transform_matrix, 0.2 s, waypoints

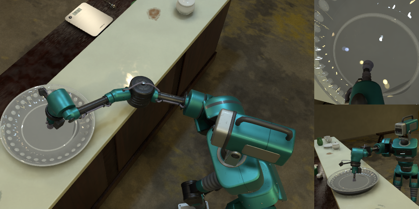R 682 -243 1073, 37 -3 -93, -72 -65 -26, 0. Camera 476 411 2251, -15 -50 -85, -98 18 6
matrix: 0.590 -0.718 0.369 0.682 -0.763 -0.645 -0.034 -0.243 0.262 -0.262 -0.929 1.073; gripper: 0.000

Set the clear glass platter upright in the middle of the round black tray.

matrix: 0.594 -0.711 0.376 0.683 -0.757 -0.652 -0.037 -0.244 0.271 -0.263 -0.926 1.068
